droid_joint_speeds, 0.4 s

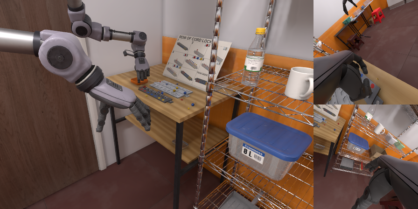R joints -58 0 137 0 -42 0, 167 -271 986, 0 0 -100, 100 0 0, 96, tips 15 -12 123, 26 105 124, 5 106 125, -16 106 122, -40 102 103. L joints -4 28 82 66 -85 -100, 319 366 857, 0 0 -100, 2 100 0, 4, tips 16 -33 109, 22 -60 110, 5 -43 74, -11 -40 66, -27 -38 59. Torso joints 655. Base. Camera 144 -726 1273, 22 86 -45, 97 -25 -1

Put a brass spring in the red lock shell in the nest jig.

[0.00, 0.00, 0.00, 0.00, 0.00, 0.00, 0.00, 0.000, 0.000, 0.000, 0.000, 0.000, 0.000, 0.000, 0.000, 0.000, 0.000, 0.000, 0.000, 0.000, 0.000, 0.000, -0.27, 0.01, 0.11, 0.05, 0.62, 0.51, 0.97, 0.000, 0.000, 0.000, 0.000, 0.000, 0.000, 0.000, 0.000, 0.000, 0.000, 0.000, 0.000, 0.000, 0.000, 0.000, 0.000, 0.000, 0.000, 0.000]
